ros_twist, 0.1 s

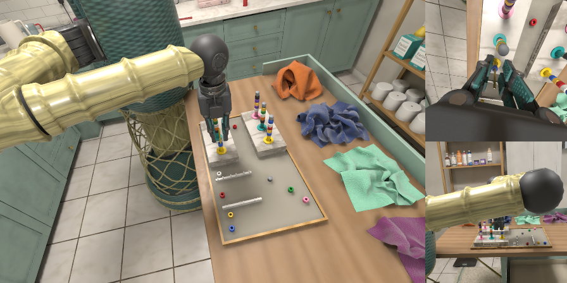R 528 94 934, 2 0 -100, 35 94 0, 21. Camera 932 -66 1383, -63 21 -75, 43 90 -11

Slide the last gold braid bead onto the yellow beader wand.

twist: {linear: {x: 0.101, y: -0.039, z: 0.163}, angular: {x: -0.09, y: -0.21, z: -0.03}}
gripper: {position: 0.021}
